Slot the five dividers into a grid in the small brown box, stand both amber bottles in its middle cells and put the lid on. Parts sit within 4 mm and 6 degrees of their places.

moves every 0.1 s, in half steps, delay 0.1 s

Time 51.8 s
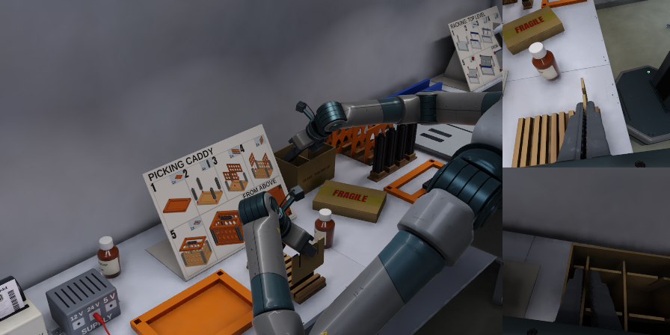C529 R520711656456577546573501568012e630669653 L527706535548572550567508426003e513695427

R512380453466504503500 L490350589583508483500
R515382426444508506500e495450512 L488348593591508482500
R521384399426510509500 L487346591593508482500
R524384384414512511500 L485344590595506481500
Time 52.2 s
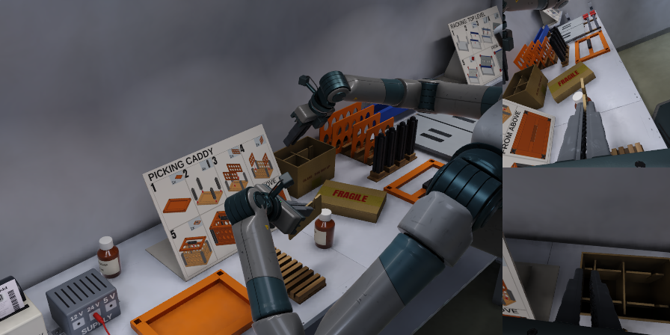C529 R522693647455585528575519563012e629661655 L526683549556539573565534432003e517706436

R524384373407512512500 L485344587595506481500
R523380368404512512518 L484344583595506481500
R525378367401512512500 L485346580595506481500
R523374368401510512500 L482352574589506481500
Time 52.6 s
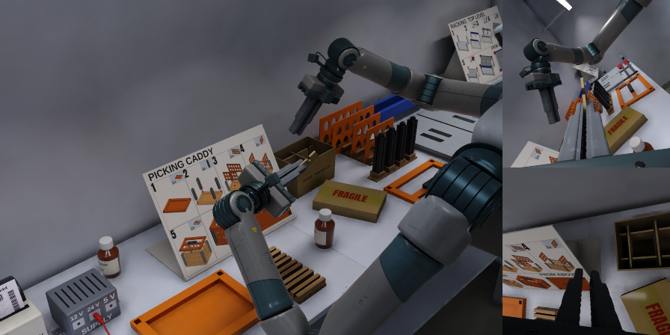C529 R525675627449586489576550541030e629660655 L523660562561494579567558453003e523718458

R525372370401510512500 L487376561575506485500
R524370373401510512500 L491404545556504488500
R521374375404512509500 L495440525536502493500
R516380378410510509500
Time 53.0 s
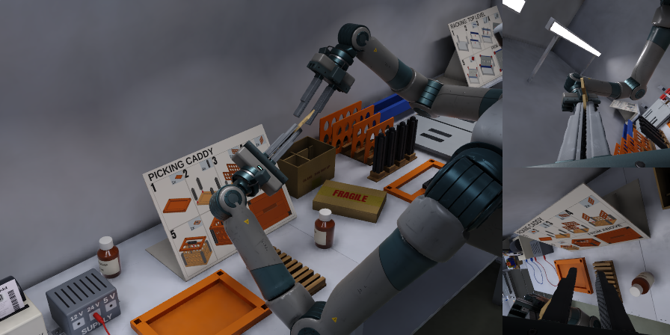C529 R528656607443566452574567505030e630666654 L521643570562464569570566472003e528723480

R500406384423508509500
R483436393440506507500
R464476404460504506500
R451506416
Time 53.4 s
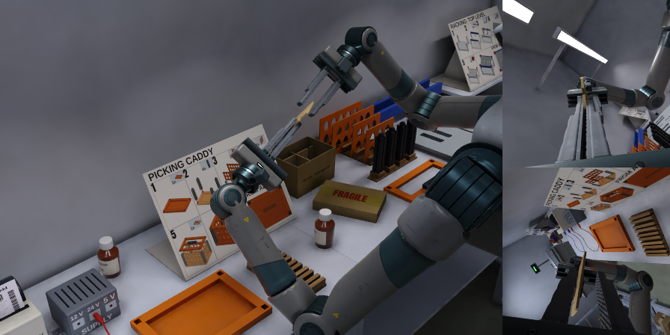C529 R527644590438544435571567478030e626675649 L521642571562461568570566474003e529723483

R451520431
R461520449e463524466
R477514467
hold
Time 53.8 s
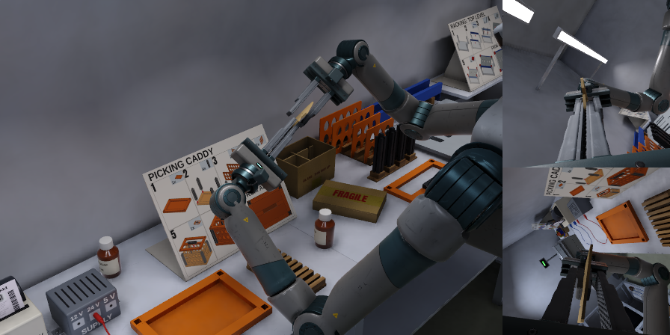C529 R520647581437541433570567475030e620679643 L521642571562461568570566474003e529723483

hold
hold
hold
R502498499499500498470
hold
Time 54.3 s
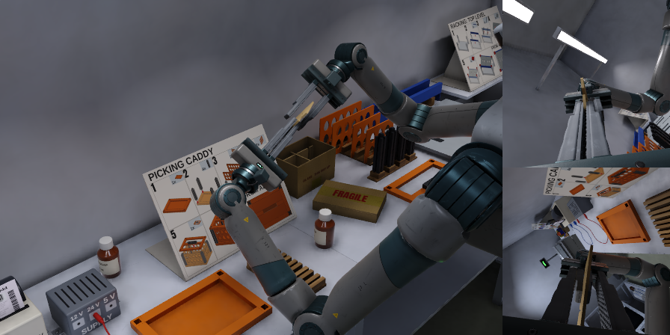C529 R519648581437541433570567475030e619679643 L521642571562461568570566474003e529723483

hold
hold
L504498499500500500527
hold
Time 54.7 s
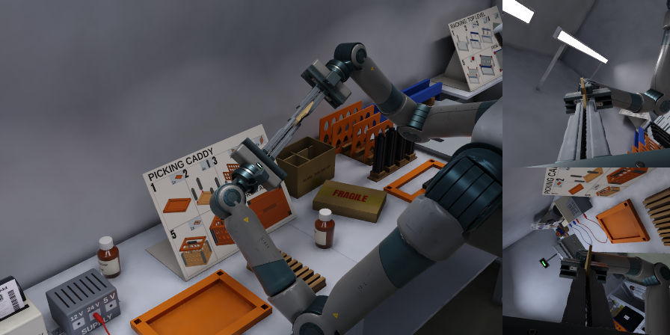C529 R519648580438541433571566474003e619679642 L521642571562461568570566475006e529723483

hold
hold
L502500499
L494504490
R506498500 L482512476
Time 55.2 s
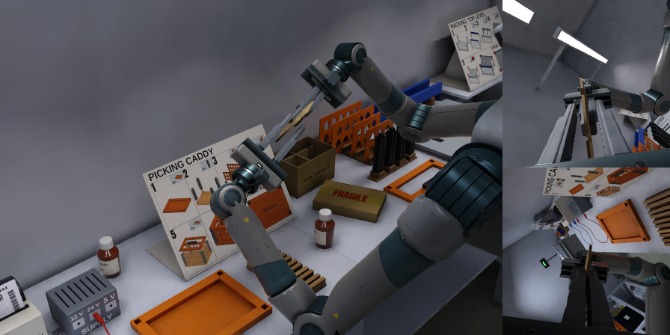C529 R519647581438541433571566474003e619679642 L520642570562461568570566475030e529723482

R510494505 L458522457497498500500
R516490515501500502500 L433532444493494495500e492498457
R527490535507500499500 L400538446484482488500
R537498558517498498500 L373542457472468480500
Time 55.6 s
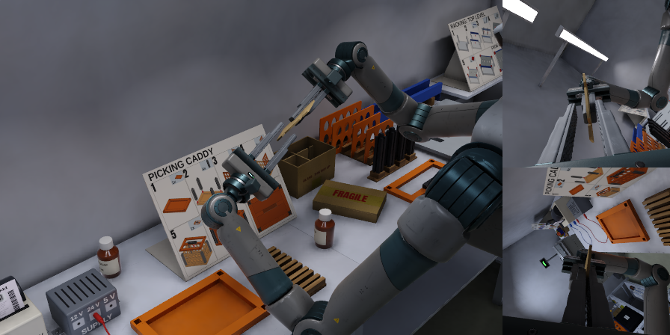C529 R521647583438541434570566475003e621679644 L511647563558462571573564475030e528723476

R542522594537494497500 L346544472458456470500
R545548625559492494500 L328546482450446464500
R543570650576490490500 L317550487446440459500
R544580666586488489500 L312554488445436458532
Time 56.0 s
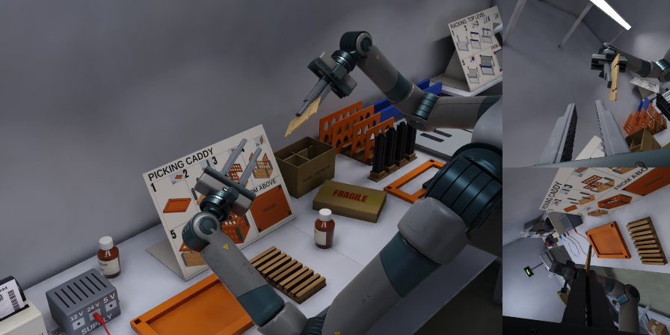C529 R527653599441558444572569494003e628670651 L486654560532474591588544482030e524719459

R545584676590488488500 L312556486443434456500e450432397
R546584680593488488500 L311560484442434458500e441418408
R545582683593488488500 L313564483442434458500e433406426
R545580683594490487500 L314568481442434458500e426398448
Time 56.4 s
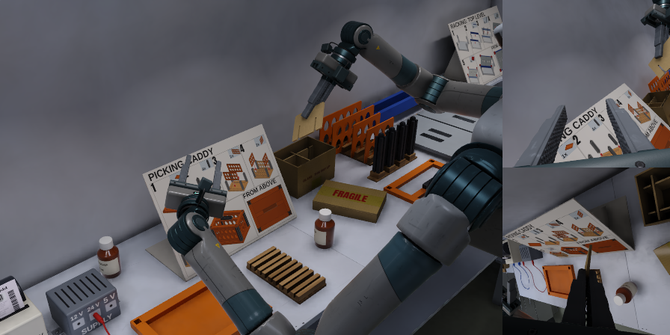C529 R533666627448581475575558531003e636660658 L456664558496501600598520504062e515707444

R544578684593490488500 L316572480442434458500e422396478
R543576683593490488500 L319574478442434458500e420400514
R543572683593488488500 L320576476440432459500e420406551
R540568677591488489500 L324580478440432459500
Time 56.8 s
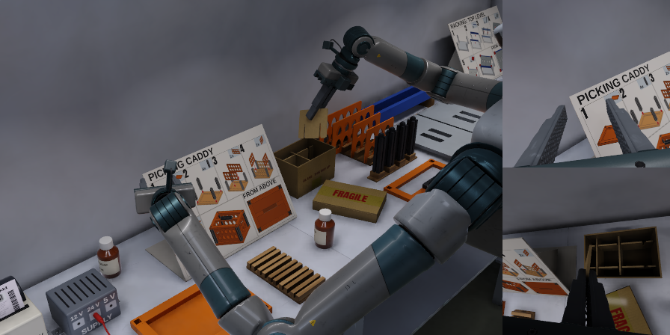C529 R539679655454587515576530558003e645657662 L428676556468535588594502533062e503692444

R536568651580490491500 L328584482440432459500
R529566618563492493500 L339586489442434461500
R518558572540494497500 L370584494450444467500
R510548536 L408580501459456474500
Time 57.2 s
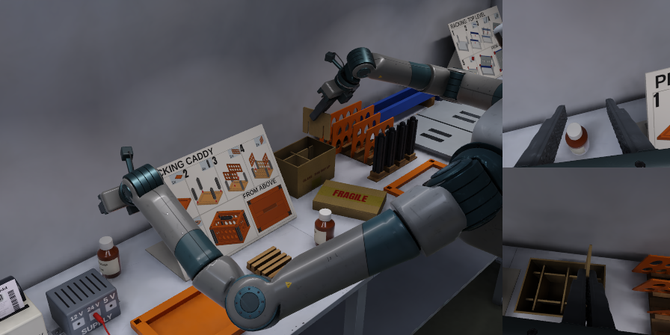C529 R543689676456579544573503568003e654659663 L401690554454566560578497562062e492679462

R506530513 L448566501473472484500
L477550501
R503504497 L494530500
hold
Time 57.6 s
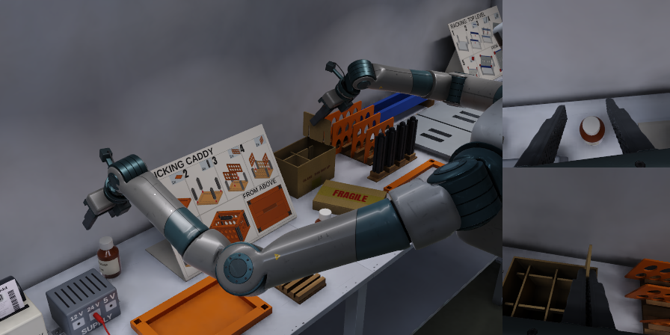C529 R544693678456577546573500569003e655662662 L395699554453575546570500571062e490675472

hold
R502498499
hold
hold
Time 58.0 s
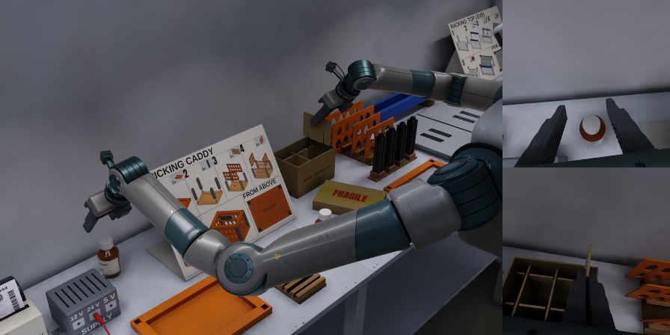C529 R544694678456577546573500569003e655662662 L395700554453576546570500572062e490675472

R503500497
R503504497 L503498500
R503514497 L503508500
R502522499 L504520502
R502532499500498500500 L505538503
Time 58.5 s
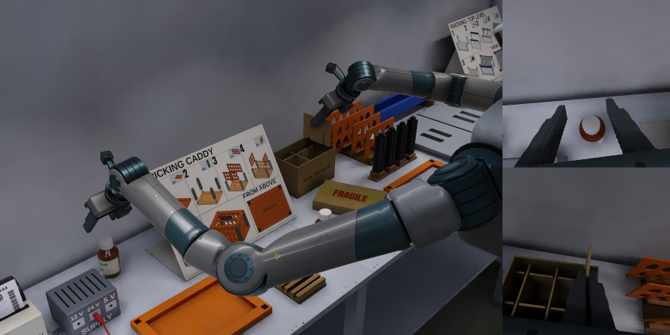C529 R544695678456577546573500569003e655663662 L395702554453576546570500572062e491676473

R502538499 L504554505
R503546497 L505564503
R504552499 L504564502
R503562500 L504554499
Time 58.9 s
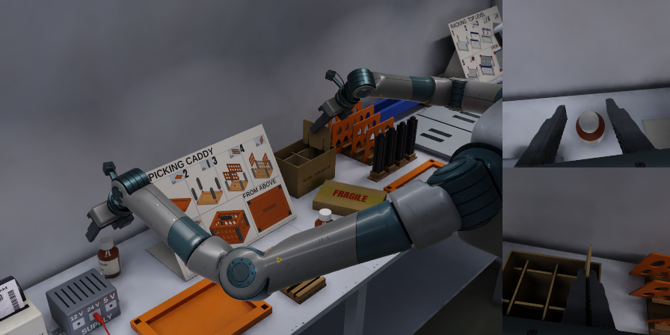C529 R544702678456577546572500569003e656666661 L395711555453576546570500571062e492680472

R503572500 L503538500
R502582499 L503524500
R503586497 L503510500500500500460
R503578497 L502502499500500500460
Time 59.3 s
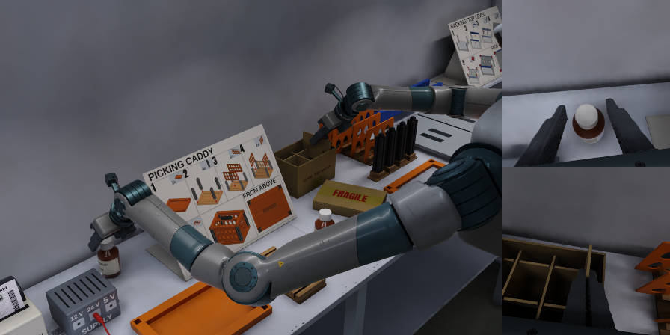C529 R544714678456577546572500569003e658672659 L395716555453576546570500572060e493682473

R504566499 L502498499500500500460
R503546500 L503496497500500500468
R503528500
R502514499
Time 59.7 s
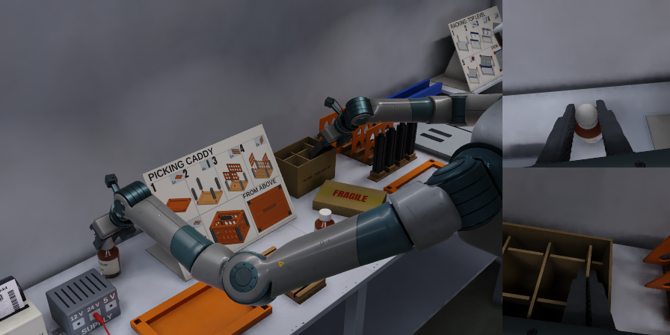C529 R544723678455577546572500569003e659677658 L395717555453576546570500571033e493682473

hold
L503496500
hold
hold
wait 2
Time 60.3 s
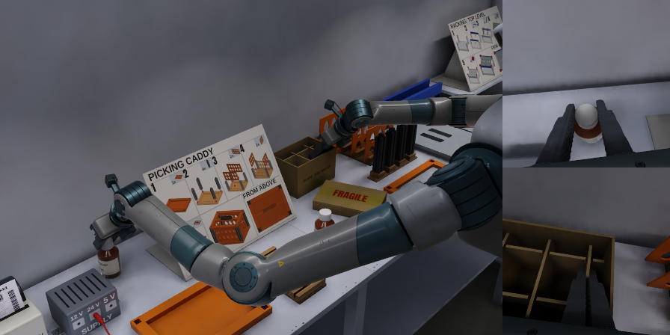C529 R544724678456577546572500569003e659677658 L395717555453576546570500572033e493681473

hold
hold
R503498500500500500510
R503498500500500500509
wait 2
R503490500
R503476500
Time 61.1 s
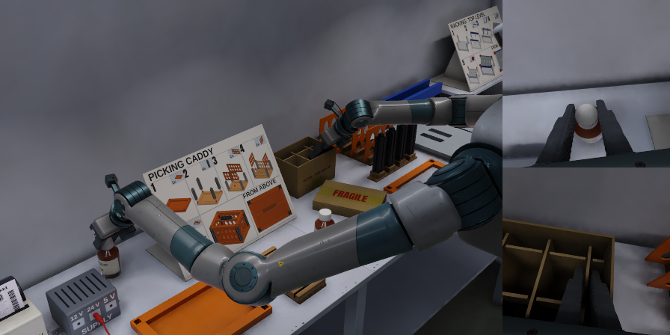C529 R544724678456577546572500569012e659677658 L395717555453576546570500572033e493681473

R502452499e492474509 L504484499e501502510
R502424499e488462513 L504466499
R503404495e488452516 L503432500
R504392489500498500500 L503394500
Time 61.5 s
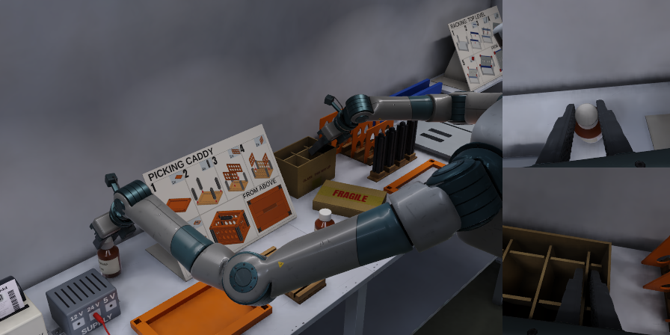C529 R544717678456577546572500569012e658672659 L395715555454576546570500571033e493681473

R502400466500492500500 L506364498
R499418432501482502500 L511346498501500502500
R495442393501474502500 L529348493501502502500
R495464361500464500500 L552356487501504502500
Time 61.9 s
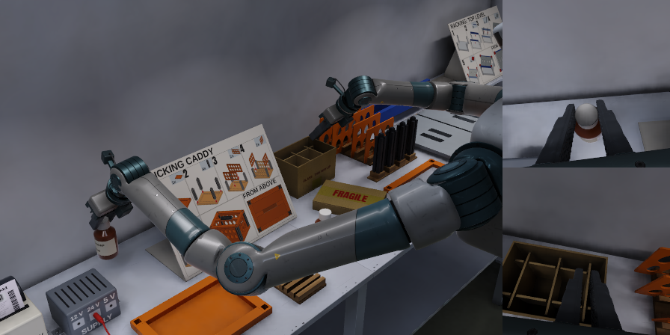C529 R544702672453576544568500573012e657667661 L396695555453576546570500572033e489672473

R493476339500460500500 L584372480500508500500e492476467
R494484328500456500500 L614388478500512500500e499492456
R494486322498454501540 L638402478500516500500
R495488321498454501540e460508490 L656412484500518500500
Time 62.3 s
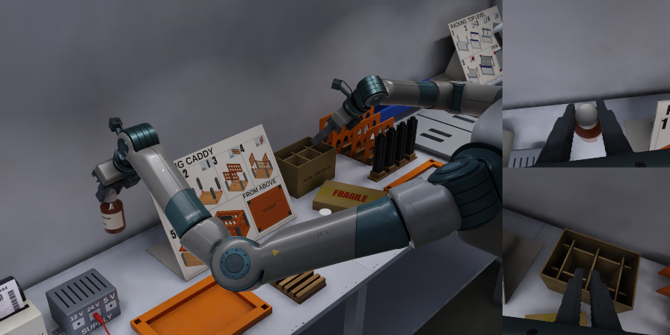C529 R542698647444576533551500586012e653668660 L408675552455575548573500569033e488669466

R495488321500454503540e448504487 L665420492500518500500
R497488323500454503520 L670428500499518498500
R495488321498454501500 L672434515500518497500
R498488321498454501500 L674438526500518497500e493480498
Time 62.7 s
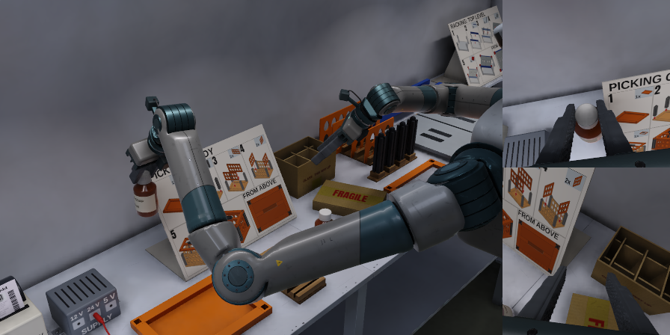C529 R541696619437575519529500596062e645669658 L433663551459575551578501562033e489669460

R498488321500454500500 L673444540502518499500e487458498
R498488324500454500500 L672452552500518500500e483442502
R500496341500460500500 L670462564499518498500e481440524
R500510372498468501500 L666472578499518498500e482446553
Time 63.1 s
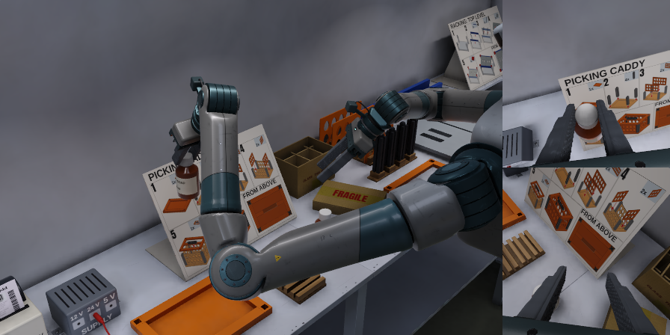C529 R540695592434575503505500600062e631670653 L458654557463575555583501555033e487662460

R503524415498478501500 L661480593500518497500e484452573
R505532454 L654488607502518499500e488456593
R504526480 L646498616502518499500e493458604
R503516492 L639506626500518500500e500474622
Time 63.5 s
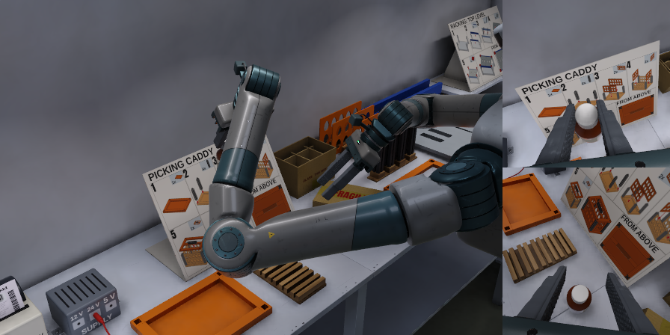C529 R540699578434575495493500600062e627674649 L482652571469575558588500547033e484654473

L628514632500518500500
L618520639500518500500
L609528644502518499500
L602532650502518499500
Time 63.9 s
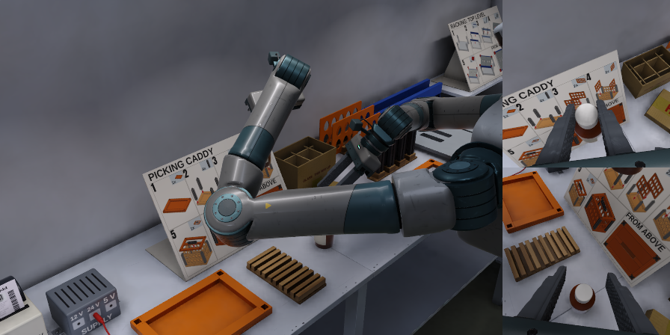C529 R540700578434575495492500600062e627675649 L501654592474576560592500539033e487653494

L593538652502518499500
L584544655500516500500
L574550655501516502500
L566554658501516502500
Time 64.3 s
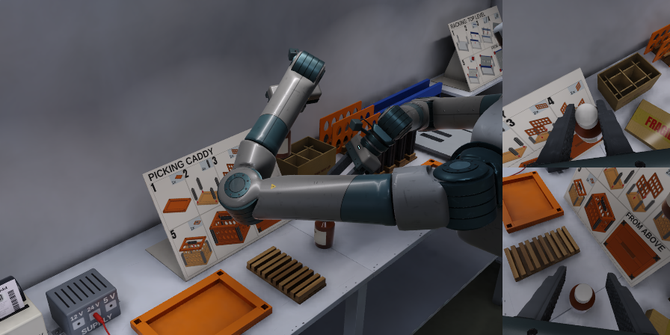C529 R540700578434575495492500600062e627675649 L515661616480576562595500530033e494656515

L557558660503516500500
L550560658503516500500
L542564655503516500500
L535568647501516502500
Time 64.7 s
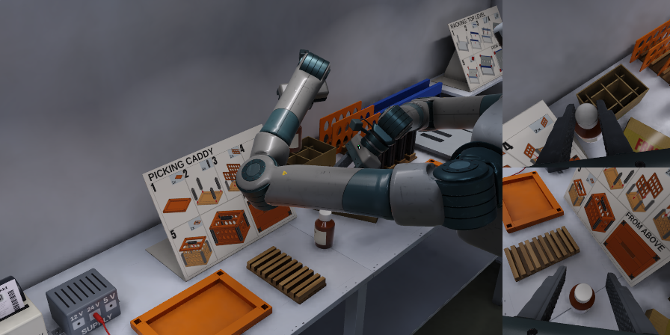C529 R540700578434575495492500600062e627675649 L524670641486576563598500522033e504659532

L525574624503514500500
L517578586
L509572550
L503560521
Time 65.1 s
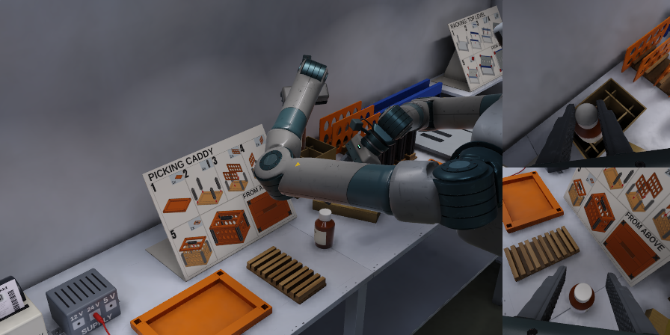C529 R540700578434575495492500600062e627675649 L528682661490576564599500515033e512663541

L500540506
hold
L500508497
hold
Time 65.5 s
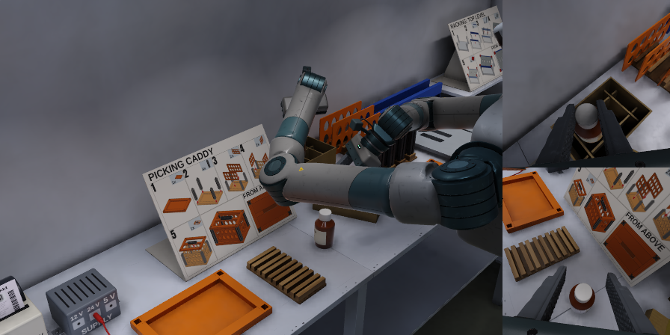C529 R540700578434575495492500600062e627675649 L528689663490575565599500515033e513666541

hold
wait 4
R499498496 L498496494
hold
hold
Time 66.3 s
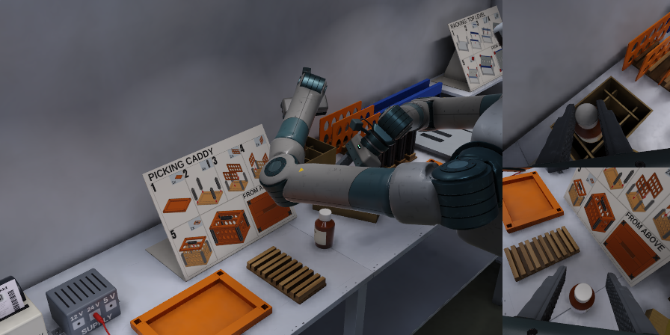C529 R540700578434575495492500600062e627675649 L528689662490575565599500515033e513666540

hold
hold
hold
R500510497 L503500497
R500522497 L503506497
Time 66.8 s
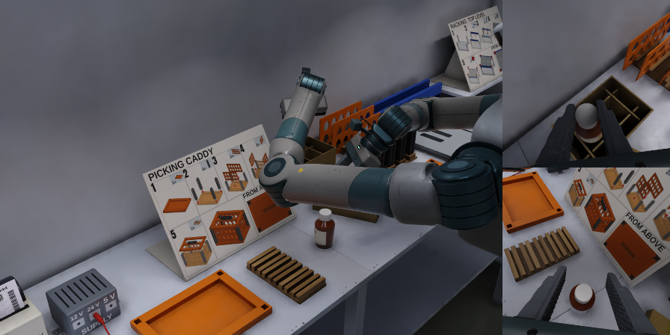C529 R539700578434575495492500600062e627675649 L528689662490575565599500515033e513666540

R502542499 L503516497
R502556499 L503526497
R502564499 L502544496
R502566499 L500562497
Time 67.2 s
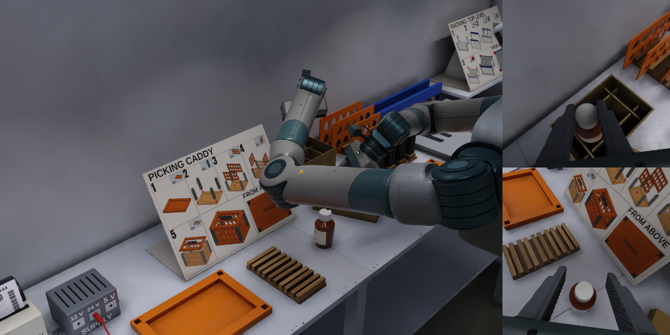C529 R539707578434575495492500600062e630681648 L528692662490575565599500515033e514668540

R502556499 L500580497
R502542499 L502588496500502500500
R500524497e511510501 L502588496
R500512497500498500460 L502576496
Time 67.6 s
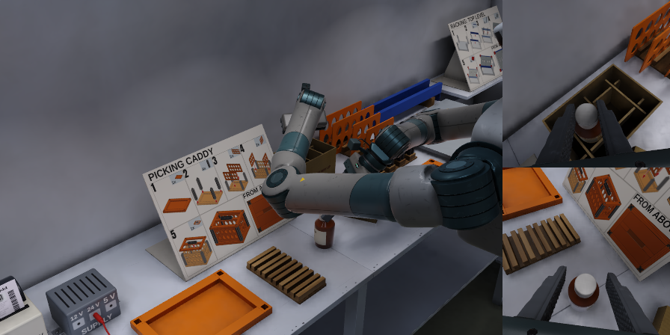C529 R539715578434575495492500600062e634686646 L528705663491575565599500515033e515675537

R500502497501500502460 L502556496
R502500499500500500460 L502534496
R503500497500500500490 L502516496
R500500497502500499490
